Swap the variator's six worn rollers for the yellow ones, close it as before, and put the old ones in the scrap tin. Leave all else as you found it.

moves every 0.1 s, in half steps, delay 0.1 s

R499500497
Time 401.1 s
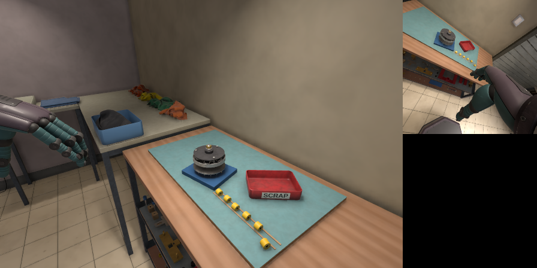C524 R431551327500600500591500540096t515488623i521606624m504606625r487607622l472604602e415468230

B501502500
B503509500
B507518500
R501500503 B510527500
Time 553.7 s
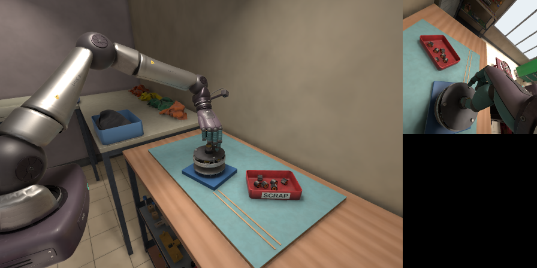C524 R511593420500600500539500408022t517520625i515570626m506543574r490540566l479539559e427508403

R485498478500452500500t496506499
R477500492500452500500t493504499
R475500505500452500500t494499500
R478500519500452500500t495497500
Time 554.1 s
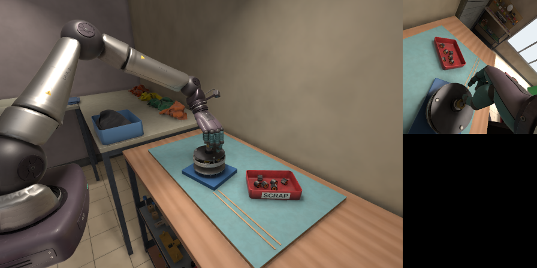C524 R509593417500600500562500421012t516530624i515570626m506543574r490540566l479539559e422501399

R486500529500452500500t497494501
R496500536501452498500t500493501
R507500536501452498500t502493501
R520498532501454498500t505494501
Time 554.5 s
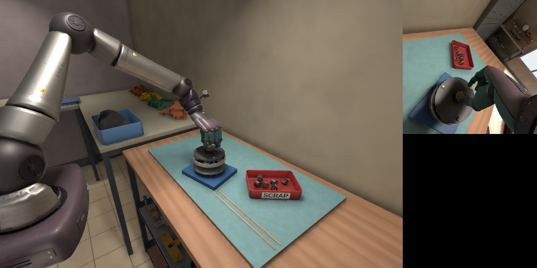C524 R507593422500600500580500441016t508525624i515570626m506543574r490540566l479539559e418497397

R529498521500454500500t507498501
R532498509500454500500t507501501
R531498496501454498500t505504500
R523498487501454498500t503506499
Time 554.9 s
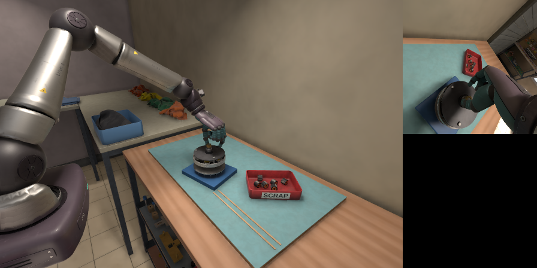C524 R512594426500600500593500464024t516518625i515570626m506543574r490540566l479539559e420495394

R513498480501452498500t500508499
R501498477500452500500t497507499
R488500475500452500500t494505499
R478500483500452500500t492500500
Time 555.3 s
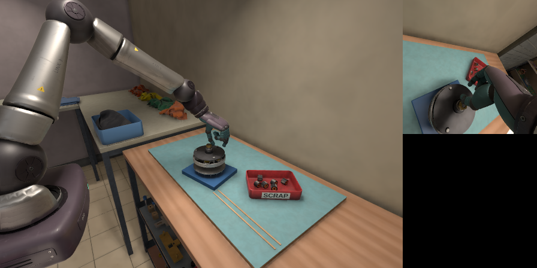C524 R514593424500600500599500490013t521529624i515570626m506543574r490540566l479539559e423490389

R469502496500454500500t493496501
R467500510500454500500t495493501
R470500524502454501500t498492502
R477502531502452501500t501492501
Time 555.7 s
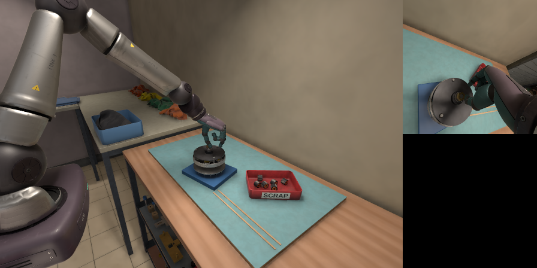C524 R510594423500600500599500516013t511529623i515570626m506543574r490540566l479539559e425485382

R490500537502452501500t504494501
R501500534500452500500t506498501
R515498529500454500500t506502500
R521496519500454500500t505505500
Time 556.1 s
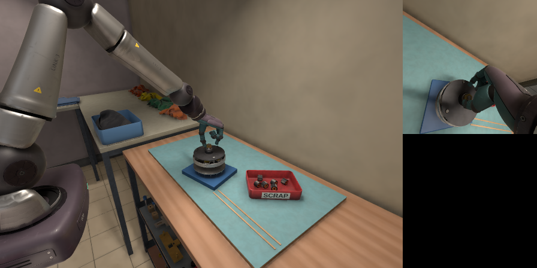C524 R508594429500600499591501542024t513517625i515570626m506543574r490540566l479539559e432483375

R524496506502454501500t503508499
R523498494503454499500t500509499
R518498480503454499500t497510499
R509498472501454498500t493507499
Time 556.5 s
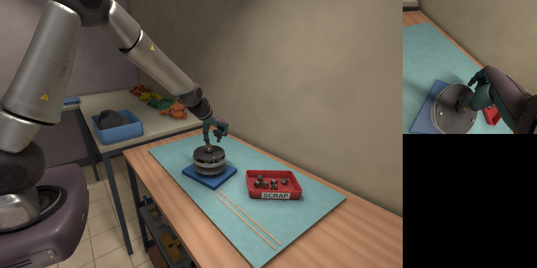C524 R511594432500600500576501564017t523525624i515570626m506543574r490540566l479539559e445484365

R495500468500452500500t491501500
R479500474502452501500t493496501
R466500483502452501500t495493501
R463500495502452501500t498491501
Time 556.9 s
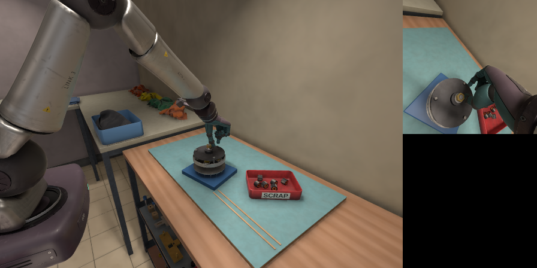C524 R511594427500600500557500582010t512532623i515570626m506543574r490540566l479539559e457486349

R462498506500454500500t501492501
R466498519501454503500t504494501
R475498527502454501500t506497501
R487498530502454501500t506501500
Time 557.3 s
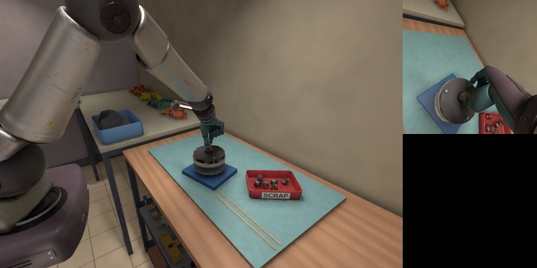C524 R505594429500600499533501594022t510519625i515570626m506543574r490540566l479539559e466491337

R499500528500454500500t505505500
R510500521500454500500t503508499
R519500510500454500500t500510499
R524500496502452501500t496509499e556582470
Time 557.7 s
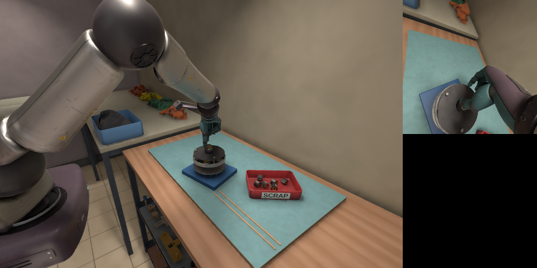C524 R504594433500600499507501600022t522520625i515570626m506543574r490540566l479539559e476501333

R523500484502452501500t492506499e548578467
R514500471500452500500t491500500e540570469
R501502465500454500500t493496501
R488502463500454500500t496492501
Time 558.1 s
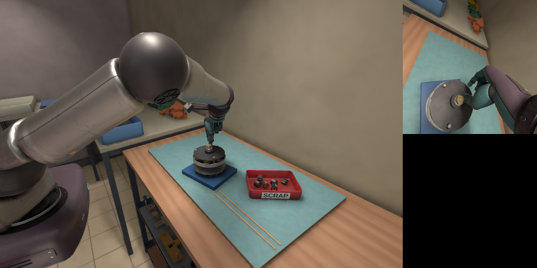C524 R507594432500600500480500598009t514533623i515570626m506543574r490540566l479539559e484513328

R473502468500454500500t499491502
R467500478500452500500t502491501
R462500489499452502500t504495501
R463500502499454502500t506498501
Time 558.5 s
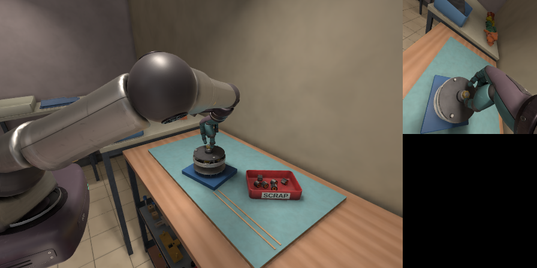C524 R504594427500600500455500589020t510522624i515570626m506543574r490540566l479539559e487520325

R468500512499454502500t505501500
R478498519500454500500t505504500
R490498522500454500500t502507499
R503498521500454500500t499509499
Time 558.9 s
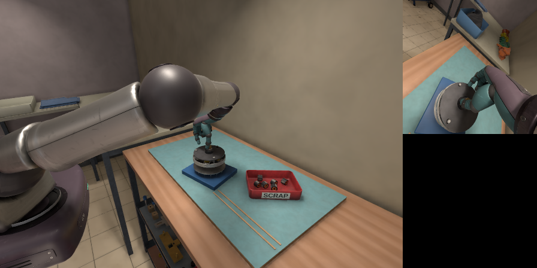C524 R499594428500600500433500574025t519517625i515570626m506543574r490540566l479539559e489524329

R513500516500452500500t495510499
R520500506500452500500t492511499
R524500496501452498500t485511499
R529498485501452498500t482508499
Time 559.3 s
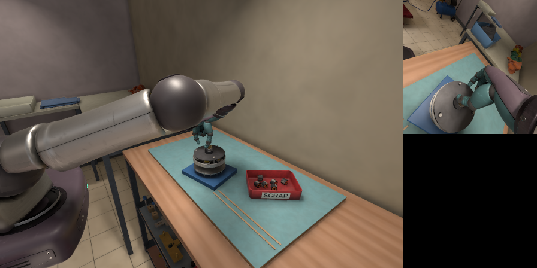C524 R500594429499600499416500554017t532525624i515570626m506543574r490540566l479539559e491529338

R532498473503452499500t477504499
R529498474503460499500t477498500
R518500483t476497499
Rt485499498
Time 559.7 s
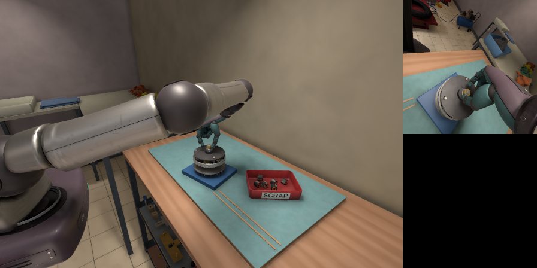C524 R505594425499600500405499532013t513529624i515570626m506543574r490540566l479539559e491533343

Rt497497500
R501496496498498499500t507496502
R501498498t510497502
Rt508498501
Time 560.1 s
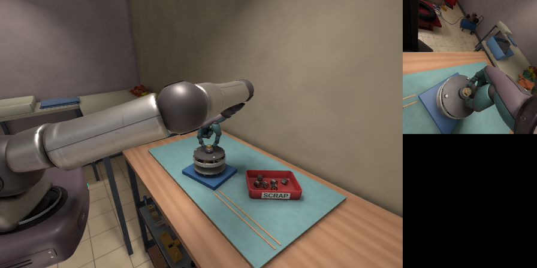C524 R506594425499600500404500529016t509525624i515570626m506543574r490540566l479539559e491533344

hold
R497500498500504500500
R487500498501516498500e503498478
R476500501501530498500e501492458
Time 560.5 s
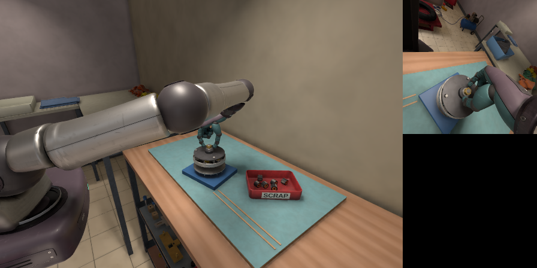C524 R506594425500600499405500530017t515524624i515570626m506543574r490540566l479539559e491533344

R474498500501542498500
R477498499500548500500
R483498501502550501500
R483498503502550501500t501503500
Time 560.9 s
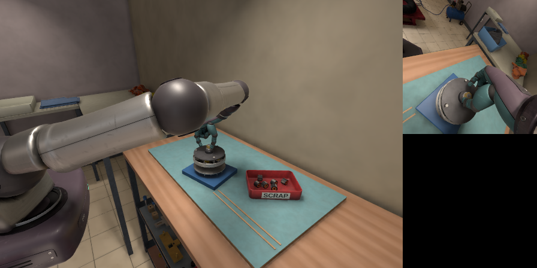C524 R502594425500600499414501551020t514522624i515570626m506543574r490540566l479539559e491531337

R485498509502550501500
R487498513500548500500t501505500
R489498517500548500500
R492498519500548500500t499506500
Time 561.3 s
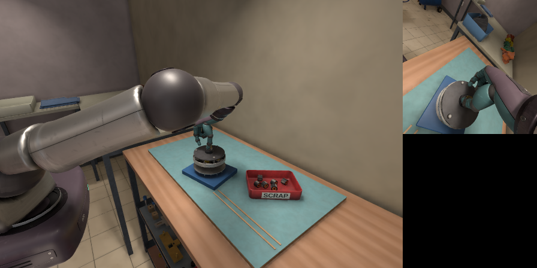C524 R500594427500600499432500573020t516522625i515570626m506543574r490540566l479539559e489526330

R498500521502550501500t498506499
R505498522503550499500
R509498523501550498500t496504499
R515498522501548498500t495502499e484466502
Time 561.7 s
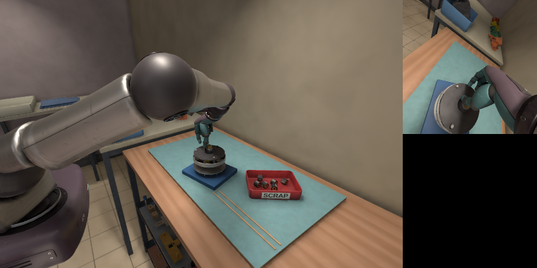C524 R500594430499600500455500589015t518527624i515570626m506543574r490540566l479539559e487520328

R520498518501548498500t495501499
R525498514500548500500t494499500
R526498508500548500500t495497500
R527498503500548500500t496495501
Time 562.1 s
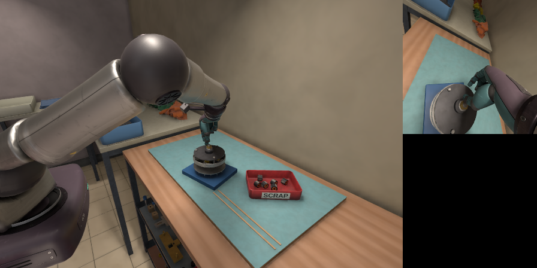C524 R503594434499600500481500598012t515530623i515570626m506543574r490540566l479539559e484514329

R528500497501550498500t497494501
R527500491501550498500
R524500485501548498500t498493501
R522498481500548500500t499492501
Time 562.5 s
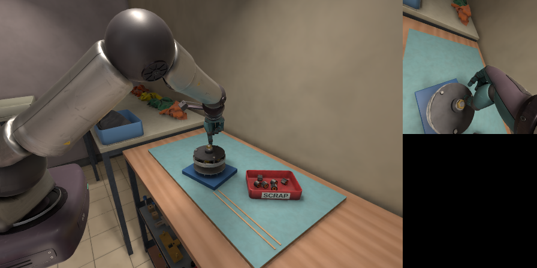C524 R508594434500600500509500600012t513529624i515570626m506543574r490540566l479539559e479506332

R518498476500548500500t499490501
R515500474500550500500t499489501
R506500473500550500500
R500500474498550499500t503493501
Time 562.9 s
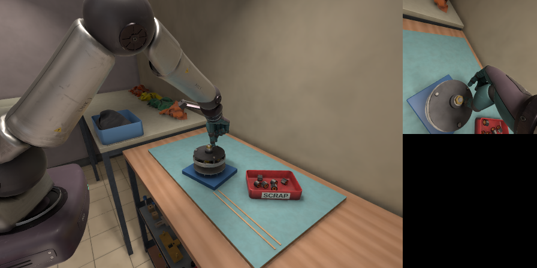C524 R511594431499600500536500593019t511523624i515570626m506543574r490540566l479539559e471496336

R496498476498548499500
R494498480498548499500t503500501
R490498482500550500500t504501500
R487496487500550500500t503503500
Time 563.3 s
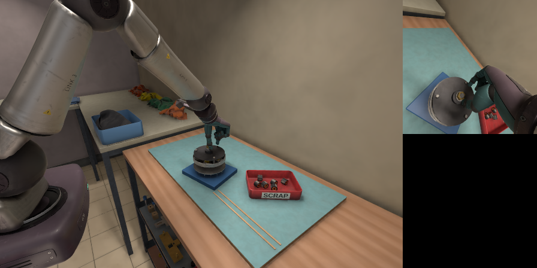C524 R511595427499600500561501580023t514518625i515570626m506543574r490540566l479539559e459487347

R487496491500550500500t503504500
R487496494501550498500t502504500
R480496494501550498500t502504500
R473496494499546497500t502504499
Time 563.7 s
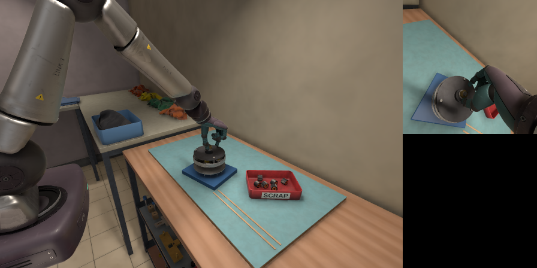C524 R509595425499600500581501559020t515521625i515570626m506543574r490540566l479539559e445482361

R476494496498534499500
R486496496t499502500
Rt499500500
hold
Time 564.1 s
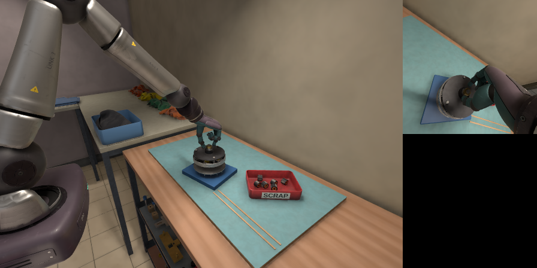C524 R506594425500600500590500544017t516525624i515570626m506543574r490540566l479539559e432481371

hold
Rt499500500
R498500499501496498500
R498502499501490498500
R498502499500488500500t500505500i500494500
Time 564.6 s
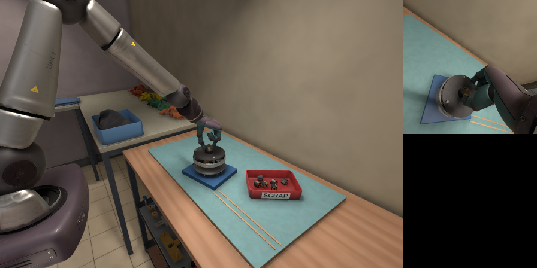C524 R506594425500600500590500544017t515525624i515570626m506543574r490540566l479539559e431481372

hold
Rt500505500i500494500
Rt500504500i501493500
Rt500504500i501493500
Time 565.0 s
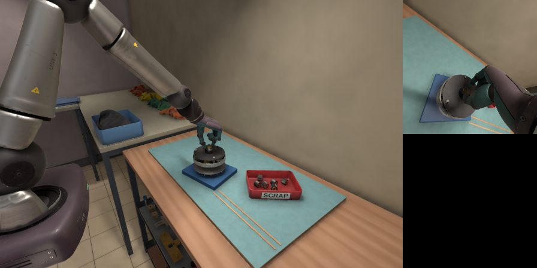C524 R505595425500600500587500548009t515530624i515564626m506543574r490540566l479539559e433481370

Rt500504500i500498499
Rt500503499i500494498
Rt501510497i502487496m500500498r500500498l500500499
Rt501517494i503480493m500500497r500500497l500500497
Rt502519493i504478492m500500497
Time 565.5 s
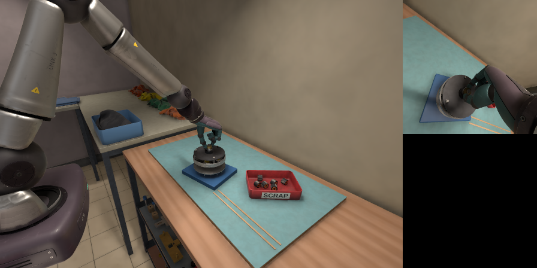C524 R506595426500600500587500549005t515532624i516561626m506544573r490540565l479539559e433481370

Rt502519493m500500497r500500497
Rm500500497r500500497l501501498
Rm500500497l501501498
Rm500500497r500500497l501501498
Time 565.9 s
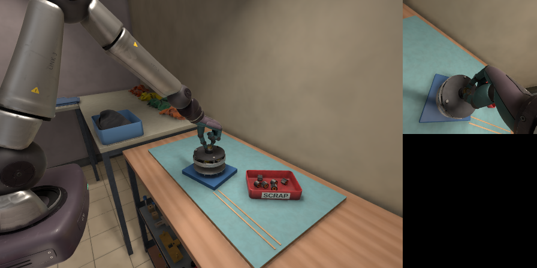C524 R506595425500600500587500548004t516533624i517560626m506544569r490540561l479540555e433481370

Rm500500497l500500498
Rm500500497r500501497l500500498
hold
R497500498500506500500m500500497r500501498l500501498
R497502498500524500500
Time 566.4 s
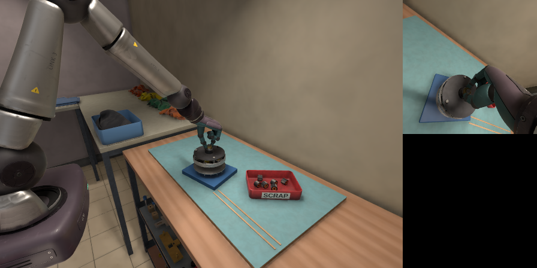C524 R506595425500600500588500548004t516533624i517560626m506544565r490541558l479540553e433481370

R497502498500546500500
R498502499500570500500m500501499r499501499l500501499
R499502497500584500500e422542590
R498502496500592500500
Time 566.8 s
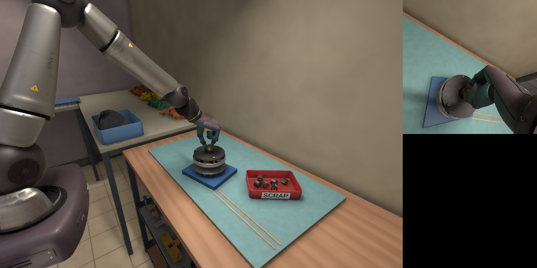C524 R506595426500600500596500529004t513533624i517560626m506544563r490541557l478541551e425483379

R498502496500590500500t507519494r500501499
R498502496500576500500
R496502495498556499500t509520493
R496502495497542501500
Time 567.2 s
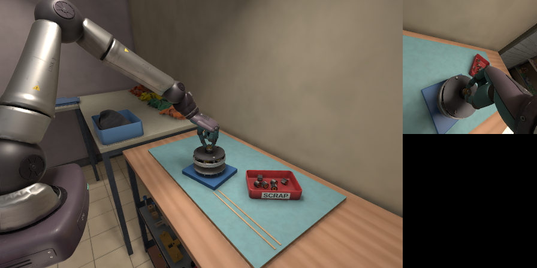C524 R506595426500600501598500482004t510532624i518559626m506545563r490542556l478542551e416491391

R496502495499536502500t512520493
R499498497500498500500
hold
Rt514520493
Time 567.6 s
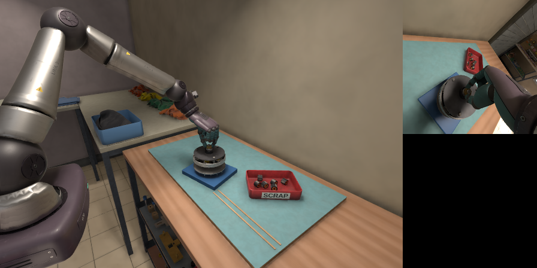C524 R506595426501600500593499464004t510532624i518559626m506545563r490543556l478542551e415494395

hold
R498498499
Rt512519494i501482493
Rt506509498i500492497
Rt500499500i500501500
Rt500497500i500503500
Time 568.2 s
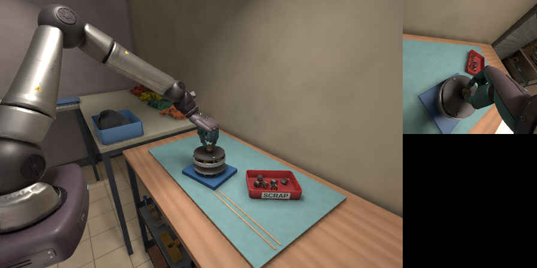C524 R506595426501600501596499471005t512532624i518559626m506545563r490543556l478542551e415493393

Rt500495500i500504500
Rt502491500i499509500m500499504r500498502l500499501
Rt503494500i498509499m500498507r500498506l501498505
Rt503497500i498506499m500499508r500499505l500498504
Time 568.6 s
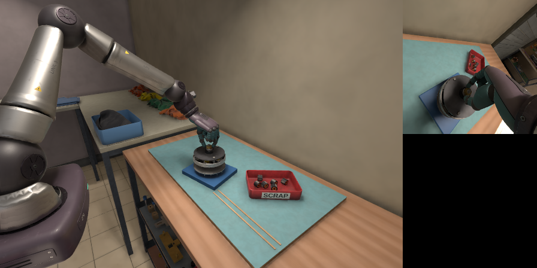C524 R506595426501600501596499471013t511527624i518564626m506545563r490542556l478542551e415493393

Rm500500506r500500503l501498504
R499484497t501501500i499500500m500500505r500500502l500499504
R498464496m500500503r500500502l501499504
R486436493r500500502
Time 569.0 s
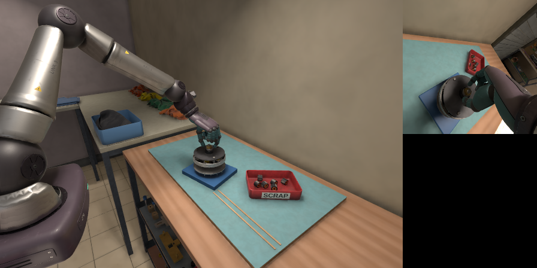C524 R506594426501600500596499470018t514524624i516570625m506543572r490541561l478539556e415493393

R467414488r500500502
R447402482r500500502l500500501
R438400478499502502500m500500501r500500502
R439416479r500500502
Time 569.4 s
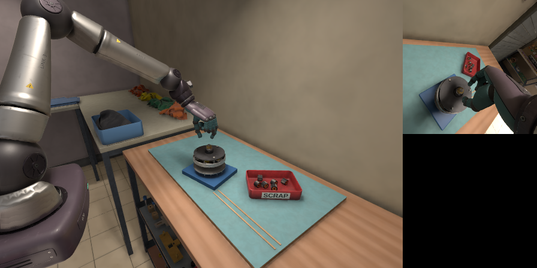C524 R502582425501600501596499470018t514524624i516570625m506543574r490541564l479539559e410486386

R450438482
R466464487499500502500
R481482492
hold
